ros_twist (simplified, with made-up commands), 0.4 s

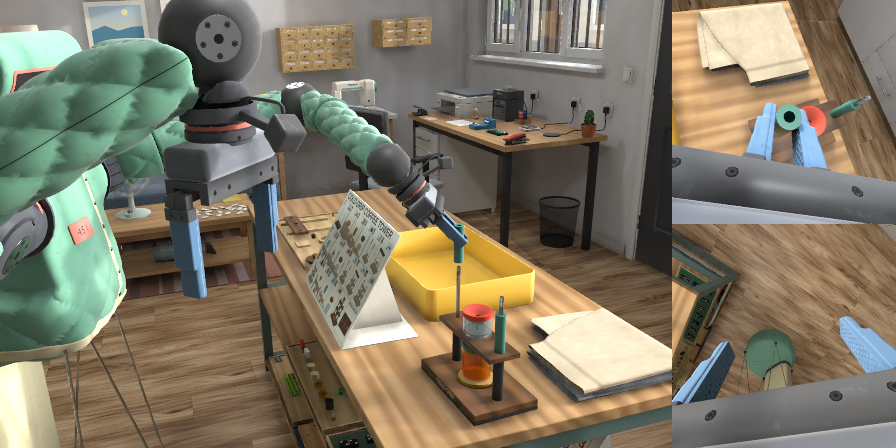R 587 -654 520, 0 0 -100, -43 -90 0, 110. L 917 -34 303, 68 -13 -73, -18 -98 1, 18. Base. Camera 707 -1216 742, -3 95 -32, 100 2 -5

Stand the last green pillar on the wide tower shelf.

right_twist: {linear: {x: 0.000, y: -0.001, z: 0.000}, angular: {x: 0.00, y: 0.00, z: 0.00}}
right_gripper: {position: 0.110}
left_twist: {linear: {x: -0.001, y: 0.001, z: -0.031}, angular: {x: 0.00, y: 0.00, z: 0.00}}
left_gripper: {position: 0.000}
cmd_vel: {linear: {x: 0.000, y: 0.000}, angular: {z: 0.000}}
